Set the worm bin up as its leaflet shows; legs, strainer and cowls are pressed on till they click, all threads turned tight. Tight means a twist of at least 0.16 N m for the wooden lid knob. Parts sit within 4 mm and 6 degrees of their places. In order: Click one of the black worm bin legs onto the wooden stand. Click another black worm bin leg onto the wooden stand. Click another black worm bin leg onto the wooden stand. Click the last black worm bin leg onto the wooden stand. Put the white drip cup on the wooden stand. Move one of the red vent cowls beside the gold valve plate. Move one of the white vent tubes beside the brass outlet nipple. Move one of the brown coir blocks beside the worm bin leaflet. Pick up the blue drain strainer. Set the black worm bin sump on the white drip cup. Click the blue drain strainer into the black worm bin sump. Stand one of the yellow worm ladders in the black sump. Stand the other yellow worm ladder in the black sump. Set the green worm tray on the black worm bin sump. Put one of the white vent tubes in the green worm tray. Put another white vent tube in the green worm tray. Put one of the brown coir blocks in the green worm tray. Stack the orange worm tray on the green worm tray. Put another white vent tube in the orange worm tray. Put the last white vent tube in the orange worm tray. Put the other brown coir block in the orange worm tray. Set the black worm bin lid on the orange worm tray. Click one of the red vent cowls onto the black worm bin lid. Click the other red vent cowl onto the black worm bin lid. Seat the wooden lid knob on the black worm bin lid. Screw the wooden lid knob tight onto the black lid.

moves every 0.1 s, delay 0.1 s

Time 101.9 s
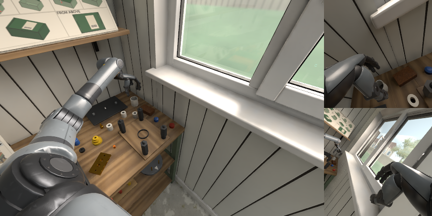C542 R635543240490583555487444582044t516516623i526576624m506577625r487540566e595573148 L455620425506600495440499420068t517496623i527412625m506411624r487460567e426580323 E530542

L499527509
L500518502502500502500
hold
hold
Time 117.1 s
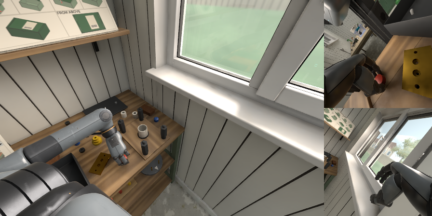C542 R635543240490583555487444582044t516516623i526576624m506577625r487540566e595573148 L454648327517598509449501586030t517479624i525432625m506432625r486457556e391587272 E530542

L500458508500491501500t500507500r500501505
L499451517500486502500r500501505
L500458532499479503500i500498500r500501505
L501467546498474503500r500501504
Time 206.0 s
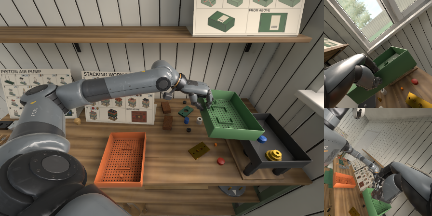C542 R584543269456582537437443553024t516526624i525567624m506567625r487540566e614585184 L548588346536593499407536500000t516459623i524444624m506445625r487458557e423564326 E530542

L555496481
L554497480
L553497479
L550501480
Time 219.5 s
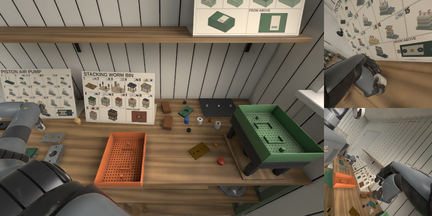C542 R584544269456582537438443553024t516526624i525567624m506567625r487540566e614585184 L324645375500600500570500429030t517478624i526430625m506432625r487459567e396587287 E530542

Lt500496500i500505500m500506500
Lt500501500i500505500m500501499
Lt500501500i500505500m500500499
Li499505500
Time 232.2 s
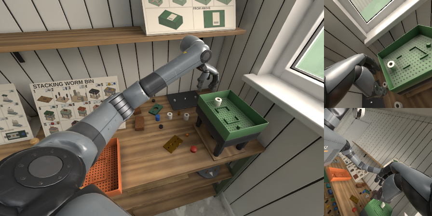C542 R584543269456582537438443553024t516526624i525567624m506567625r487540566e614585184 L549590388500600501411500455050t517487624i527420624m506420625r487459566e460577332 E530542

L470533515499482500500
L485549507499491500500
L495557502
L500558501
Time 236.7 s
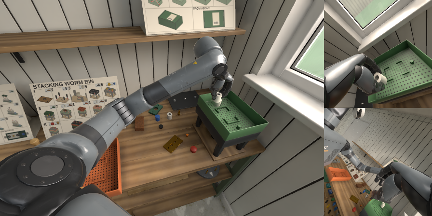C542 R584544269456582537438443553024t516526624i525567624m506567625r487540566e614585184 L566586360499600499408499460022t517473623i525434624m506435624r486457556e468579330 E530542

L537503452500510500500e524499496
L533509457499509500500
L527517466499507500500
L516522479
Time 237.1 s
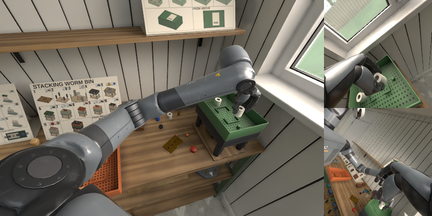C541 R584544269456582537438443553024t516526624i525567624m506567625r487540566e614585184 L580590342498600499404498472022t517474623i525434624m506435625r486457556e477580328 E530542

L507522490500502499500
L501513497
hold
L500500500
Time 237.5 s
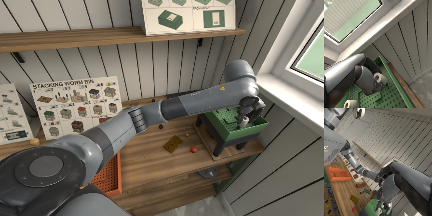C542 R584544269456582537438443553024t516526624i525567624m506567625r487540566e614585184 L582596339499600499403499474022t517474623i525434624m506435625r486457556e477583326 E530542

hold
hold
hold
L499501501
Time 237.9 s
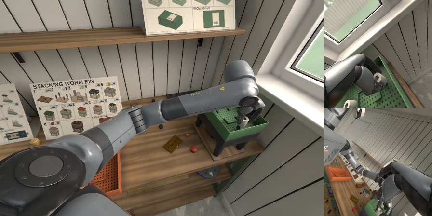C542 R584544269456582537438443553024t516526624i525567624m506567625r487540566e614585184 L582596339499600499403499474022t517474623i525434624m506435625r486457556e477583326 E530542

L499503501
L499505500501500499500
L499505500
L499505501501500499500
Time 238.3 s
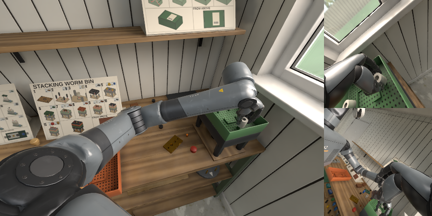C542 R584544269456582537438443553024t516526624i525567624m506567625r487540566e614585184 L582597339500600500403500474022t517474623i525434624m506435625r486457556e476585326 E530542

L499506501
L500506500
L500506500
L500506500
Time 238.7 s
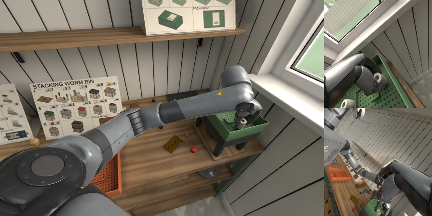C542 R584544269456582537438443553024t516526624i525567624m506567625r487540566e614585184 L582600339501600500403501474022t517474623i525434624m506435625r486457556e475586326 E530542

L500506500
L500505500
L500505500
L500506500
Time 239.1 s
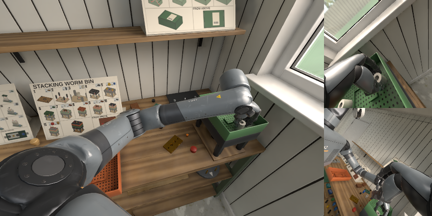C542 R584544269456582537438443553024t516526624i525567624m506567625r487540566e614585184 L582602339501600500403501474022t517474623i525434624m506435625r486457556e475587325 E530542

L500505499
L499503499t502478493
L500500500t503474491i499512496m500513494
hold
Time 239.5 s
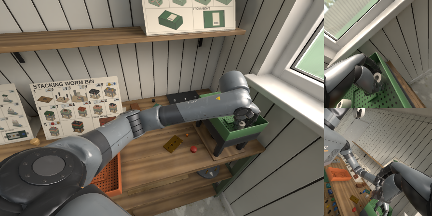C541 R584544269456582537438443553024t516526624i525567624m506567625r487540566e614585184 L582603339501600500403501474022t517473623i525434624m506435625r486457556e475587325 E530542

hold
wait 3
L500499500t501487497i499506499m500507498
Lt500501500i500501500m500501500
Li500499500m500499500
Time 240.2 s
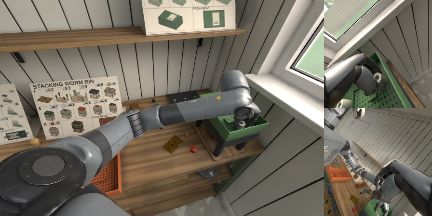C542 R584544269456582537438443553024t516526624i525567624m506567625r487540566e614585184 L582603339501600500403501474024t517474624i525433624m506435625r486457556e475587325 E530542

Lt500501500i500499500m500499500
Lt500501500i500498500m500498500
L499497500t500502500i500497500m500497500
L499486500t500508500i501491500m500490499r500502504
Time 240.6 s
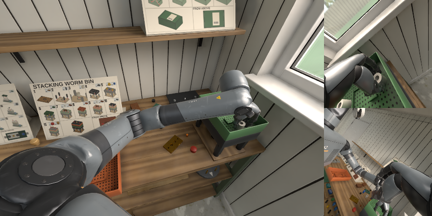C542 R584544269456582537438443553024t516526624i525567624m506567625r487540566e614585184 L582602339501600500403501474028t517477624i526431624m506432625r486457556e475587325 E530542

L497473501499500499500t500512500i501486500m500486500r500503506
L488461503498500499500t500515500i502483500m500483500r500502507
L477458507498501499500t500514500i501486500m500486500r500501506
L462472513499502500500t500509500i501493500r500500504
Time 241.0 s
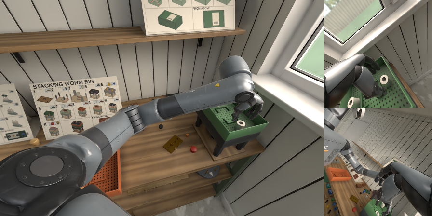C541 R584544269456582537438443553024t516526624i525567624m506567625r487540566e614585184 L577588341502600498403502474062t517492624i527413625m506414625r487460564e473582328 E530542

L450490518500502500500r500500503
L444502521500502501500
L443507521500502501500
L444510520501502501500
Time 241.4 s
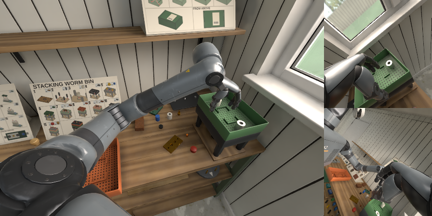C542 R584544269456582537438443553024t516526624i525567624m506567625r487540566e614585184 L554586349502600499403502477070t516497624i527411625m506410625r487460566e455585328 E530542

L444512520501502501500
L445514520500502501500
L445516520500502501500
L445518520500502501500
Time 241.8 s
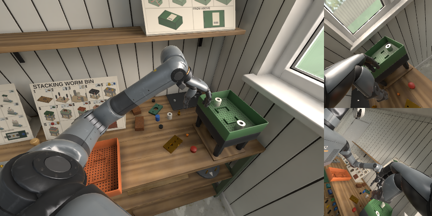C542 R584544269456582537438443553024t516526624i525567624m506567625r487540566e614585184 L531592357502600500402502480070t516497624i527411625m506410625r487460566e435588323 E530542

L446519519500502501500
L448520519500502501500
L448522519501502501500
L449523518501502501500
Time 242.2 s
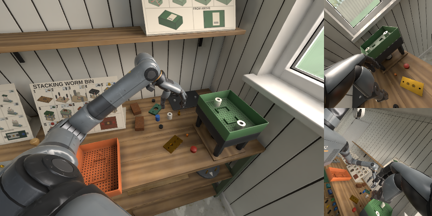C542 R584544269456582537438443553024t516526624i525567624m506567625r487540566e614585184 L508600366501600501401501484070t516497624i527411625m506410625r487460566e420590314 E530542

L449524518
L449526518500502501500
L450528518e486505482
L452530518500502501500
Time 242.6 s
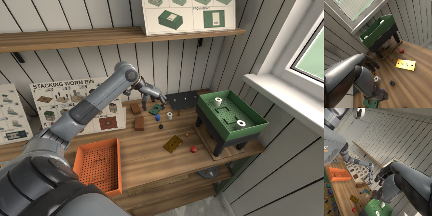C542 R584544269456582537438443553024t516526624i525567624m506567625r487540566e614585184 L486611374501600502401501486070t516497624i527411625m506410625r487460566e411592305 E530542

L455532516
L465535512500501501500
L475538509499501500500
L487533505
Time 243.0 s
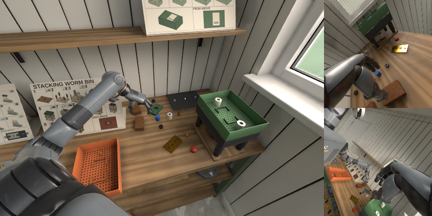C542 R584544269456582537438443553024t516526624i525567624m506567625r487540566e614585184 L470626379501600501401501488070t516497624i527411625m506410625r487460566e409594300 E530542

L495525501499500501500
L499513500
L500504500
hold
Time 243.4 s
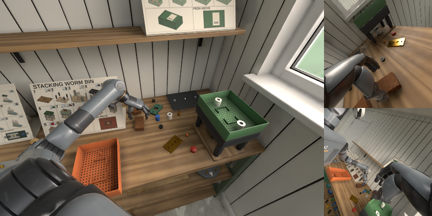C542 R584544269456582537438443553024t516526624i525567624m506567625r487540566e614585184 L468633380500600500401500488070t516497624i527411625m506410625r487460566e409595299 E530542

hold
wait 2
L501500500
hold
hold
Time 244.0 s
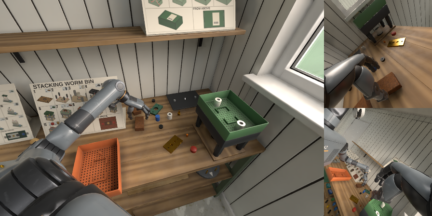C542 R584544269456582537438443553024t516526624i525567624m506567625r487540566e614585184 L468633380500600500401500488070t516497624i527411625m506410625r487460566e410595299 E530542

hold
L499514501t500496500i500505500m500505500
L497527503
L497529503499501499500t500496500i500505500m500505500
L498522502t500496500i500505500m500505500
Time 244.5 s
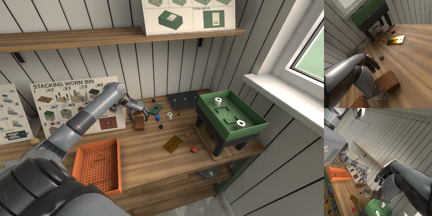C541 R584544269456582537438443553024t516526624i525567624m506567625r487540566e614585184 L468641380500600500401500489062t517494624i527415625m506414625r487460566e411598299 E530542

L500515500500500500500t500496500i500505500m500505500
L500509500i500505500m500505500
Lt500496500i500505500m500505500
Lt500496500i500505500m500505500
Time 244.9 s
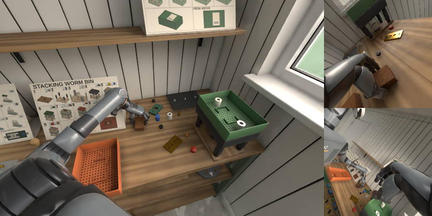C542 R584544269456582537438443553024t516526624i525567624m506567625r487540566e614585184 L467647381501600500401501489052t517490624i527421625m506420625r487460566e413599299 E530542

Lt500496500i500505500m500505500
Lt500495500i500502500m500502500
Lt501482498i499507499m500507498r500500498
Lt502470494i499513497m500512496r500500497
Lt503468493i499515497m500514495r500500497
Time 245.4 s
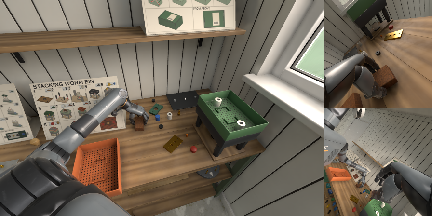C542 R584544269456582537438443553024t516526624i525567624m506567625r487540566e614585184 L467647381501600500401500489047t516487624i526424625m506423625r487460565e412599299 E530542

Lt503467492i499517496m500517495r500500497
L500498499r500500497
L503486497r500500497
L507473493r500500497
